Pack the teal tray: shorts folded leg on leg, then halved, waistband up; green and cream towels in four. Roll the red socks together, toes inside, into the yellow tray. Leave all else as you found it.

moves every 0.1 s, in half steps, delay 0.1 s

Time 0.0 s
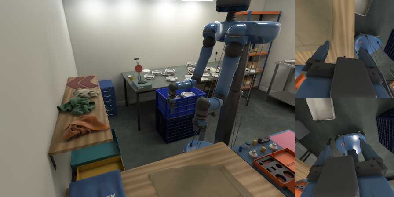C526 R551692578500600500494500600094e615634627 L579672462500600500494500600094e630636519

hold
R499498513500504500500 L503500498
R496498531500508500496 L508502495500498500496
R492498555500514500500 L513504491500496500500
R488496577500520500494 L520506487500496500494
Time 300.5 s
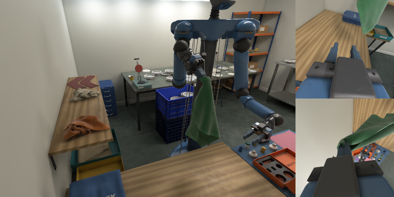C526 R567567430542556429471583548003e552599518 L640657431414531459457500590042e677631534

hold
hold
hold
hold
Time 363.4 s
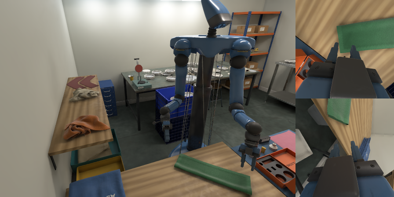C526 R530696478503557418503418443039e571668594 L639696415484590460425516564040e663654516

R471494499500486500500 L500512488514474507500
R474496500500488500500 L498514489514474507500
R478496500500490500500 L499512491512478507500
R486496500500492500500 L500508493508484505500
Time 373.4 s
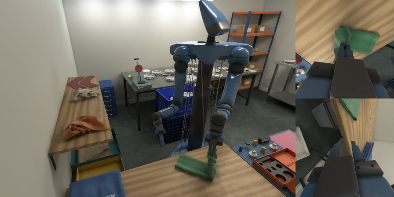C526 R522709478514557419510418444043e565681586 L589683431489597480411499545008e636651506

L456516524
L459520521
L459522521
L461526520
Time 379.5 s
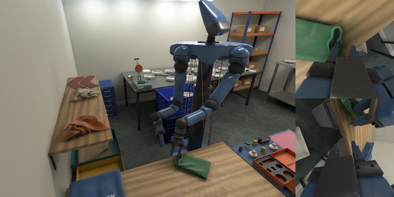C526 R522709478514557419510418444043e565681586 L542712455481591463411500545039e618651523

L497500502498500501500
hold
hold
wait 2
L495498503
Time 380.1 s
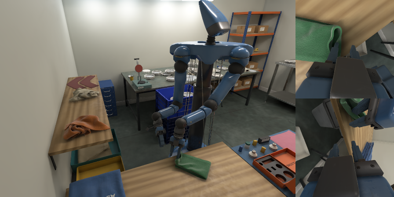C526 R522709478514557419510418444043e565681586 L541713456481591462411500545039e617651524

L491498504498500501500
L484498505497500502500
L478500507497500502500
L477498508497500502500
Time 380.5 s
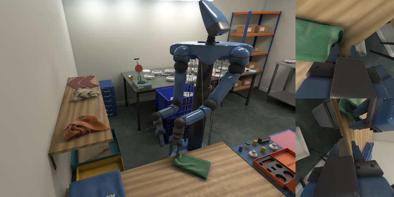C526 R522709478514557419510418444043e565681586 L539713456480590461411500545039e616650524

L479498509497500502500
L485492510497500502500
L489486509
L494480509
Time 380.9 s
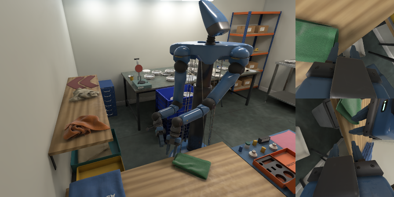C526 R522709478514557419510418444043e565681586 L534711458479588458411500545039e614648525

L496478505500500500503
L499478503
L501476502502500499505
L504476500
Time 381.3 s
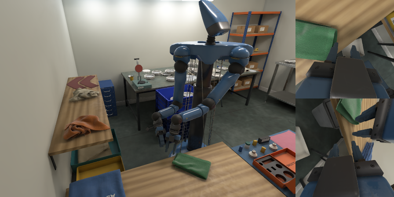C526 R522709478514557419510418444043e565681586 L534707459479589459411500545044e614649526

L509478499502500499503
L512480500503500498500
L512480497503500498500
L514482496503500498500
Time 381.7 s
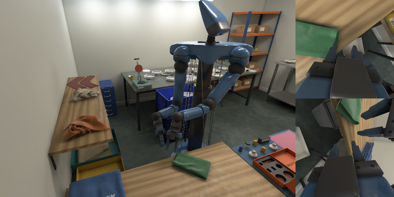C526 R522709478514557419510418444043e565681586 L536702459480590460411500545047e615650526

L516486495503500498503
L511488495
L509490496
hold
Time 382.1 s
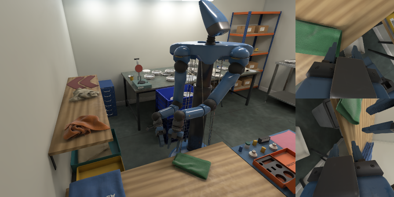C526 R522709478514557419510418444043e565681586 L538699458481590462411500545050e616650525

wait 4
L498498501
hold
hold
hold
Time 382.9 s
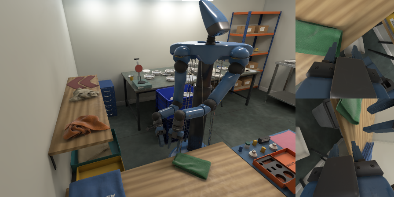C526 R522709478514557419510418444043e565681586 L539698458481590462411500545050e616651525

R501500502500504493503 L508500497502500499500
R502500503502508484504 L515500493
R504500507502512477500 L521502489504500500500
R503500508503516472506 L525502487
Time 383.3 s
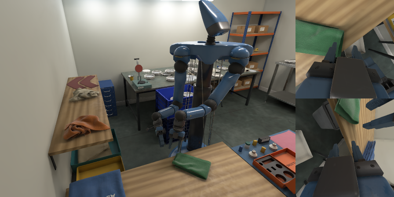C526 R522709478516557419501418443047e565681586 L541698457481591463411500545050e617651525

R504502509504516469500 L528502484503500498500
R505502508504516469500 L529502486505500497503
R505500508504518469500 L527504487
R504500507504518469504 L526504485503500498500
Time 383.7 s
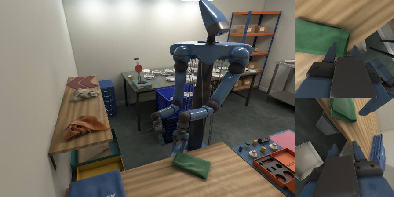C526 R523709480518555419475422442049e566681587 L547699454482592466411500545050e620652523

R504502507503516467500 L526502485503500498500
R504502507503516467500 L523502488503500498500
R505500508504518469500 L524504489503500498500
R505500508504518469503 L524504489503500498500
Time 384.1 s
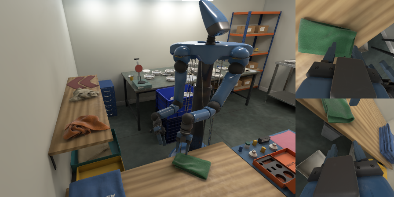C526 R524709482521553418449434445053e567681588 L552700451484593468411500545053e622653521

R504500507502518470500 L522504490505500497500
R504500507502516470500 L520504490505500497503
R504500507504516469500 L517504489503500498500
R504502507504518469504 L516504492503500498500
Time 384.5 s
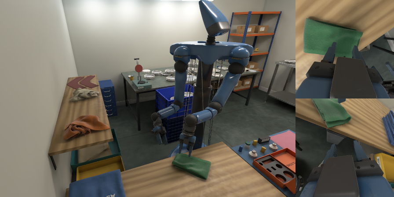C526 R525709483522550416428450452056e568681590 L557701449486595472411500545053e624654519

R506500506504518469500 L515504493503500498500
R506500506504516469500 L513504494503500498500
R506502506506514468500 L511504495
R507502507506514468500 L508502495503500501500
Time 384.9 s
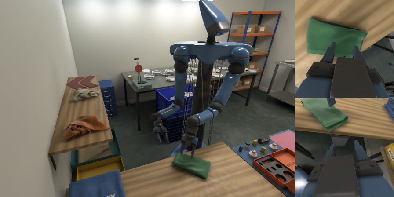C526 R526710485523548415413471461060e570681591 L560702447487596474411500545056e625653518

R507500507507514467500 L508504495
R506502506507512467503 L509504496502500499500
R506502506508512469500 L511504495
R506500506508514469500 L508504495502500499500
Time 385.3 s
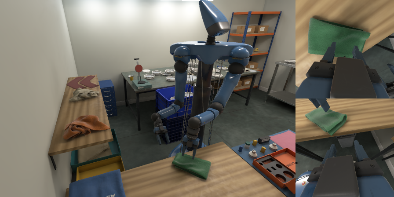C526 R528710486526546415405497469061e570681591 L562703446487596476411500545056e626653517

R507500507507514467500 L508506495
R507500507507512467500 L508506495502500499500
R506502506507512467500 L509506496
R508502505507512467500 L508506497
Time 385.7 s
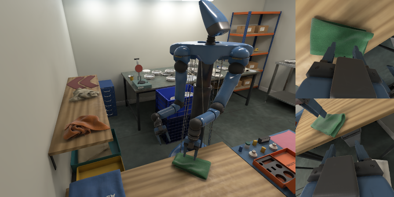C526 R529711488529545415405523480063e571681592 L564704445488597477411500545056e627653516

R508502505508512469500 L508508497502500499500
R506500506507514470503 L508506497
R507500507506514468500 L507506496502500499500
R509502506507512467500 L507508496
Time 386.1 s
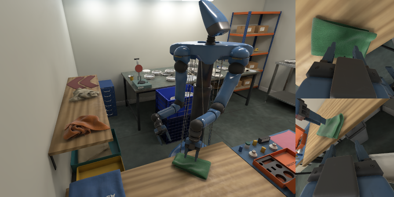C526 R531711489531542415412547491063e571681592 L566706444488597478411500545056e627653515

R508502505507512467500 L507506496
R506500506507512467503 L506508498502500499500
R506500506508512469500 L506508498
R508502505508514469500 L505506497
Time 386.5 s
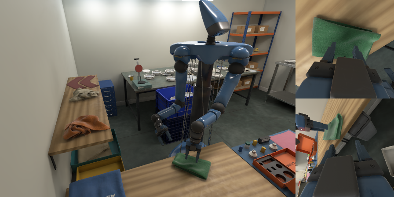C526 R532711490533539414426568502067e572681593 L567708443489597479411500545056e628653515

R508502505507514467500 L503508498502500499500
R508500505507512467500 L503508498
R508500505508512469500 L503508498502500499500
R508502505508512469503 L504510500
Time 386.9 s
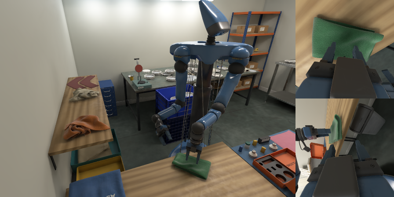C526 R534712491534536413447583514067e573681594 L568710443490597480411500545056e628653514

R508502505507514467500 L503510501
R508500505507514467500 L503510501502500499500
R508500505507512467500 L502508499
R508500505507512470500 L502508499502500499500
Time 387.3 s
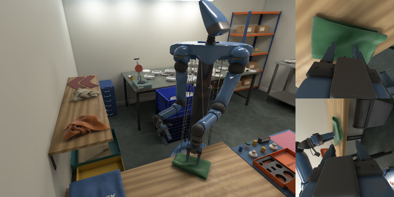C526 R535712492534533412471593524069e575681595 L569712443490598481411500545056e628652513

R507500503505510475500 L502508499
R504500502504508483500 L500504500
R503502501502504492500 L501502502
R503500501501500497500
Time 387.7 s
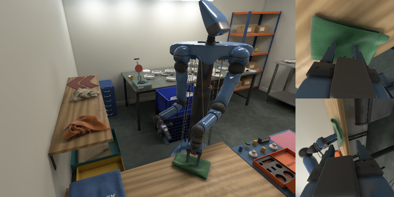C526 R536712493533531411489595529070e576681597 L569714443491598482411500545056e628651513

hold
R498498501500500500500
L500500500
R500500500 L500502500
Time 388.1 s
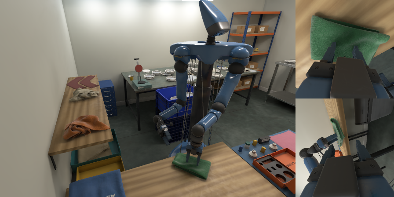C526 R536712493534531411489595529070e576681597 L569714443491598482411500545056e628652513

hold
hold
L500500500
L500502500
hold
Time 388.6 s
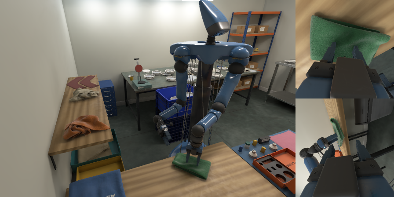C526 R537712493534531411489595529070e576681597 L569714443491598482411500545056e628651513

hold
L499500498
L499502498
hold
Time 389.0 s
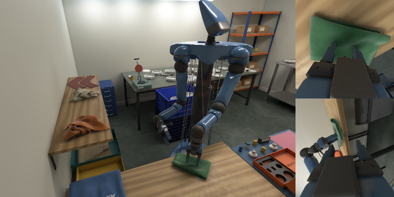C526 R537712493534531411489595529070e576681597 L569714442491598482411500545056e627651513

hold
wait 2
L498502501500502500500
L498502504500506500500
L494500506501510502500
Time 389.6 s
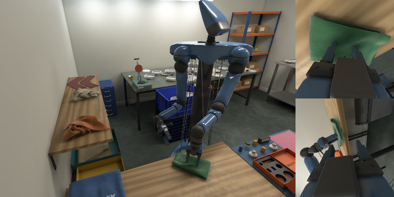C526 R537712493534531411489595529070e576681597 L569715443491598482411500546056e627651512

L493502507501514502500
L491502508500516500500
L490502511500518500500
L490502511500518500500
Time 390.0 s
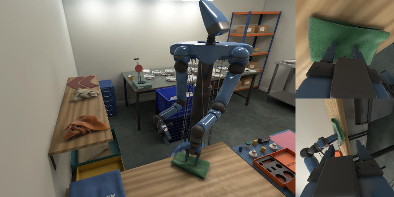C526 R537712493534531411489595529070e576681597 L567715444488598483417500556056e627651513

L490502511500518500500
L489502509500518500500
L489502509500518500500
L490500511500518500500
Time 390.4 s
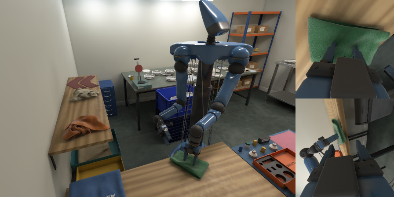C526 R537712493534531411489595529070e576681597 L565715446486598485426500567056e627652513

L490502511500518500500
L489502509500516500500
L491502508500516500500
L492502510501518502500
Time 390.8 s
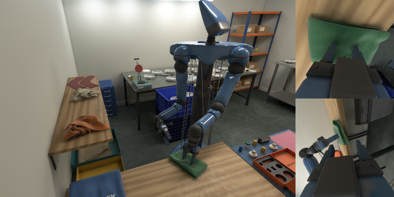C526 R537712493534531411489595529070e576681597 L562715448484598487435500576056e626652514

L490502511501518502500
L489504509500518500500
L489502509500518500500
L491502508500516500500
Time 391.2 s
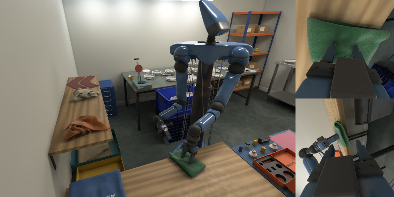C526 R537712493534531411489595529070e576681597 L560716450482598489446500584056e626651514

L491502508500516500500
L490502511500518500500
L490500511500518500500
L489502509500516500500
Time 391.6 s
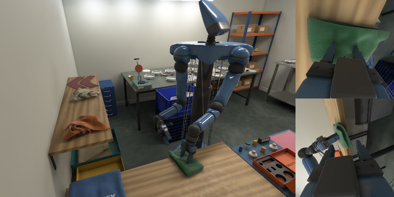C526 R537712493534531411489595529070e576681597 L558716452481598491458500591056e625651514

L493502507500512500500
L496502505501508502500
hold
hold
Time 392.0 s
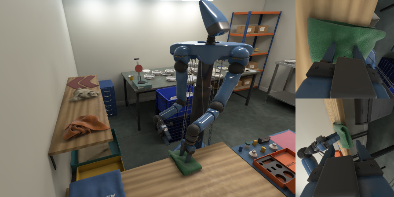C526 R537712493534531411489595529070e576681597 L557716453480598493465500594056e625650514

hold
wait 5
R504504500497500499500
R508510497493500497497
R513518494491500497500
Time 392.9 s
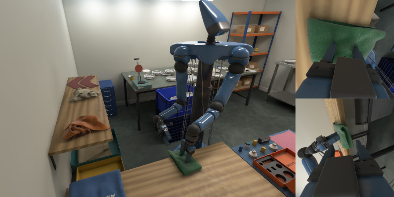C526 R537713493534530411489595528070e576681597 L557716453480598493465500594056e625650514

R516522492488500496500
R518522491488500496500
R519520488488500496497
R518518484485500495500
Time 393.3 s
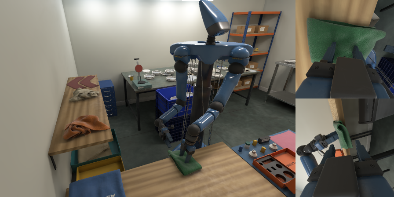C526 R540717491535522409492598520067e576681597 L557716453480598493465500594056e625650514

R516518480484502494500
R515514479484500494500
R514508474487500494500
R515506471491500497500
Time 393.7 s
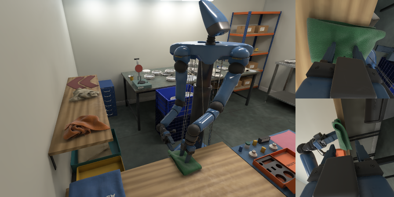C526 R544721487535509407497600508064e573681594 L557716453480598493465500594056e625650514

R514504470493500497500
R512502471494500499500
R510502472494500499500
R509502477
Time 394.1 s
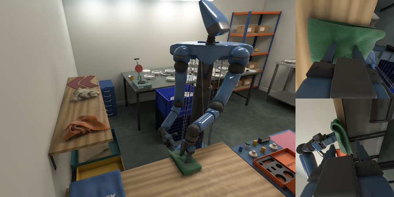C526 R547722480535502406499600502064e569681591 L557716453480598493465500594056e625650514

R505500482497500499500
R503500491
hold
R500498500
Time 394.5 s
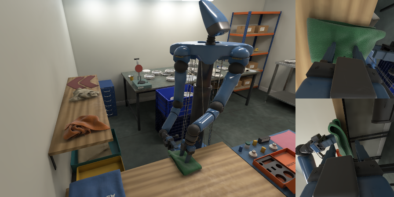C526 R549722476535500406500600500064e567681588 L557716453480598493465500594056e625650514

hold
hold
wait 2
R498500501
hold
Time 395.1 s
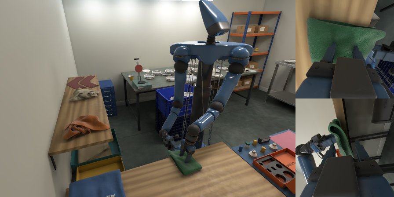C526 R549722476535500406500600500064e567681588 L557716453480598493465500594056e625650514

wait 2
R500498500500500500495
R500496500500500500489
R500494500
R500492500500500500482
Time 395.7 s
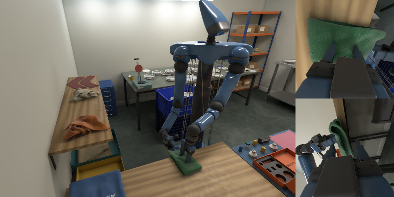C526 R549722476535500406500600500064e567681588 L557716453480598493465500594056e625650514

R500492500
R502492499500500500493
R502492499
R500494500500500500495
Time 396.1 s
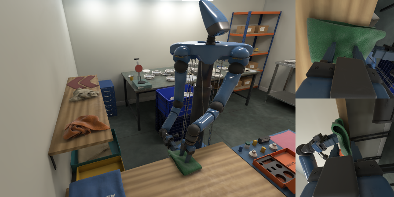C526 R549720476535500406500600500039e568681589 L557716453480598493465500594056e625650514

R500494500503500501500
R501492497503500501494
R502492496
R501494494503500501495
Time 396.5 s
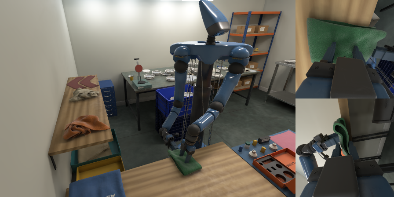C526 R549718476535501406500600501028e569681590 L557716453480598493465500594056e625650514

R501494494
R501494494501500502490
R502494496501500502490
R502492496503500501493
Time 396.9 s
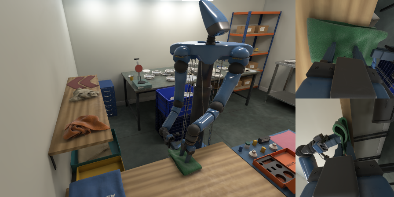C526 R549717475535503406499600503013e569681590 L557716453480598493465500594056e625650514

R501494497502500499493
hold
R499498498
hold
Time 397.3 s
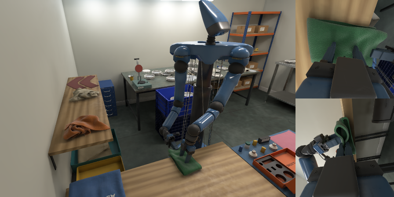C526 R550716474535504406499600504008e569681591 L557716453480598493465500594056e625650514

hold
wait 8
L501488502500498500500
L506472501499496503500
L511454502498496504500
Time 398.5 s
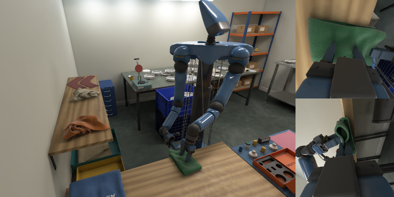C526 R550716474535504406499600503008e569681591 L557714454480598493464500593056e625651514

L518440503497494507500
R502498499501500502500 L526438500495492508500
R502498499504500502500 L533444500495490508497
R502494499508500502500 L539450498497486509497
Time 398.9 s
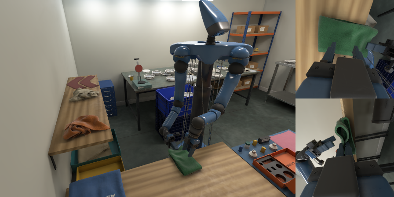C526 R550716474535504406498600504008e569681591 L562701454475596488460501592056e630657518

R502488496511500502500 L546456497495484510500
R503480493509500503500 L552460495494484509500
R503476493509500503500 L555464493495484508500
R503472491509500503500 L557468492495486508500
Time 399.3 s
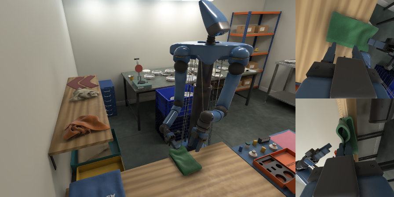C526 R550712473535512407496599511008e570681592 L573691453470593481449501586053e637663522

R502470489509500503500 L558472491494486509500
R502470489509500503500 L559474493495486508500
R505472490509500503500 L561476494495486508497
R505472490510500505500 L561476494494484509500
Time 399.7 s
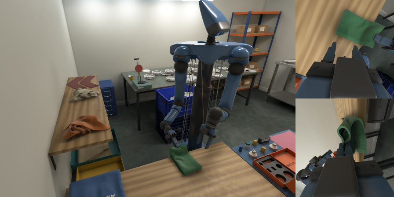C526 R551706471534520408493598518008e570681593 L586685452466591474440501580053e645668525

R503474491510500505500 L561478494494484509496
R504474488511500502500 L561478494493484507500
R504476488511500502500 L563480495493482507500
R504476488510500505500 L563480495492480505500
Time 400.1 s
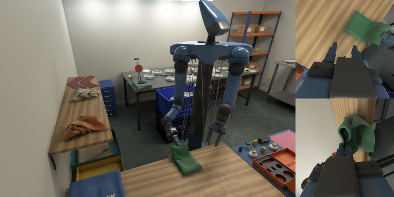C526 R552700468534528410490596526007e570681592 L600680451465587465430501572049e653672529

R504476488512500504500 L563480495492480505500
R506476487512500504500 L563482495492482505500
R506476487510500505500 L566484496492482505497
R506478487512500504500 L566486496493480507500
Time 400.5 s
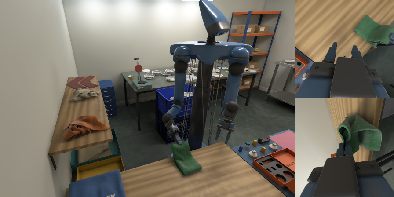C526 R553695465532537413487593535007e568681589 L614676450467582454420501561049e659676534

R506480487512500504500 L566488496493480507496
R505480485510500505500 L567492497492482505500
R506482487511500502500 L567494500492482505500
R506484487509500503500 L567496500492482505500
